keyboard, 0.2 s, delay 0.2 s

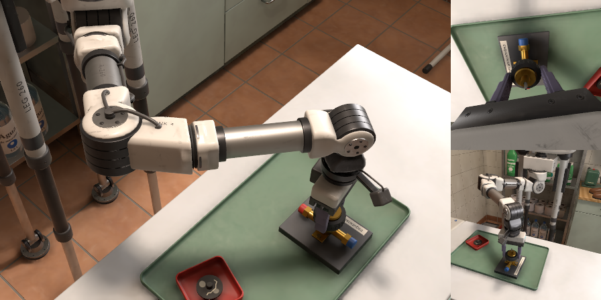R 198 935 645, 0 100 0, -56 0 -83, 58. Camera 1010, 1 76 65, 100 -1 0

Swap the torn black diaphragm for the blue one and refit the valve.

> r1 e24 x10
